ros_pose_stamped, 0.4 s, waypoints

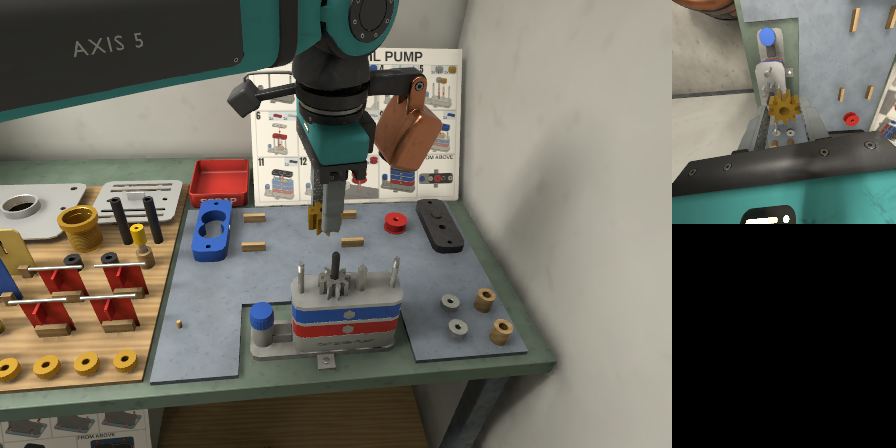R 625 -45 208, 0 1 -100, 48 88 1, 40. Camera 337 -333 512, 57 53 -63, 71 -70 5
pose: {position: {x: 0.6252, y: -0.0455, z: 0.2080}, orientation: {x: 0.246, y: 0.969, z: 0.005, w: 0.001}}
gripper: {position: 0.0399}

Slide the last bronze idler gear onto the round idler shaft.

pose: {position: {x: 0.6492, y: -0.0943, z: 0.1728}, orientation: {x: 0.240, y: 0.971, z: 0.000, w: -0.001}}
gripper: {position: 0.0310}
